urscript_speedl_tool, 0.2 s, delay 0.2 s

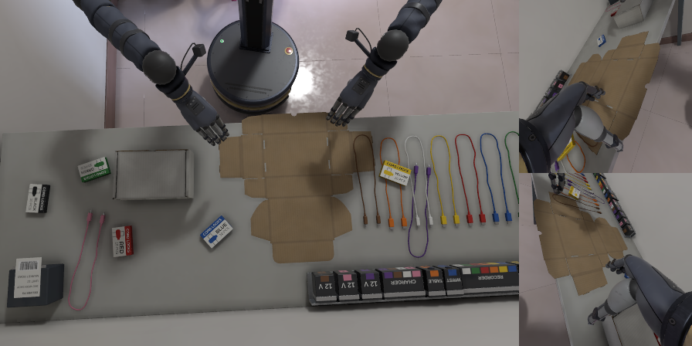R -134 805 266, 1 100 0, 72 -1 -70, 96, tips 15 -12 123, 21 106 124, 4 106 125, -13 107 122, -28 104 102. L 266 855 341, -1 100 -2, 60 2 80, 96, tips 15 12 123, 21 -106 124, 4 -106 125, -13 -107 122, -28 -104 102. Base. Camera 1778, 1 99 14, 100 -1 0

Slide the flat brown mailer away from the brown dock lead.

speedl(in_tool([0.000, 0.000, 0.000, 0.00, 0.00, 0.00]), a=5) # right
rq_move(0) # right
set_thumb([0.000, 0.000, 0.000]) # right
set_index([0.000, 0.000, 0.000]) # right
set_middle([0.000, 0.000, 0.000]) # right
set_ring([0.000, 0.000, 0.000]) # right
set_little([0.000, 0.000, 0.000]) # right
speedl(in_tool([0.000, 0.000, 0.000, 0.00, 0.00, 0.00]), a=5) # left
rq_move(0) # left
set_thumb([0.000, 0.000, 0.000]) # left
set_index([0.000, 0.000, 0.000]) # left
set_middle([0.000, 0.000, 0.000]) # left
set_ring([0.000, 0.000, 0.000]) # left
set_little([0.000, 0.000, 0.000]) # left
set_base([0.251, 0.008, 0.38])
